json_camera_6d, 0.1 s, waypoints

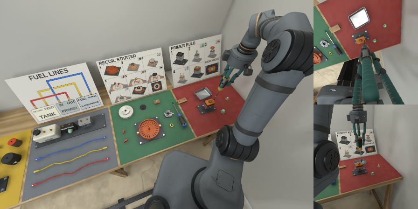R 365 -115 694, 0 54 84, 72 -58 38, 32. Camera 772, 0 -54 -84
{"arm": {"position": [0.365, -0.115, 0.694], "rotation": [-0.692, -0.604, 0.395, 0.722, -0.581, 0.375], "gripper": 0.032}}

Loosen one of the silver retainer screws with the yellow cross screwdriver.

{"arm": {"position": [0.366, -0.116, 0.695], "rotation": [-0.238, -0.814, 0.530, 0.971, -0.199, 0.130], "gripper": 0.015}}
